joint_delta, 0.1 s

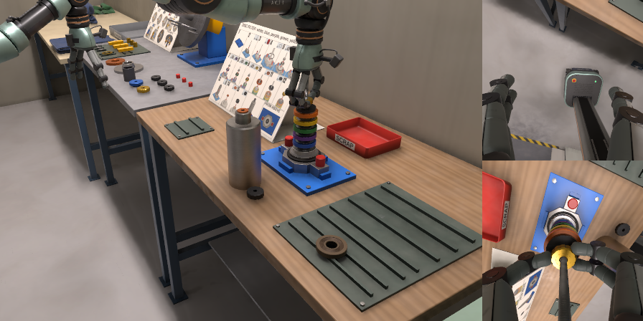R joints 57 10 26 5 -84 168, 660 -341 173, 0 0 -100, -100 -5 0, 22, tips 0 -20 128, 12 18 130, -12 18 130. L joints 10 5 105 5 -115 91, 458 260 180, 0 0 -100, 0 -100 0, 126, tips 0 75 145, 12 -74 147, -12 -74 147. Torso joints 928. Base. Camera -168 -852 550, 66 58 -48, 64 -76 -3

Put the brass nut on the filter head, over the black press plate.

R511499478499510499485t500509496i500493497m500492497 L501500499500500500500
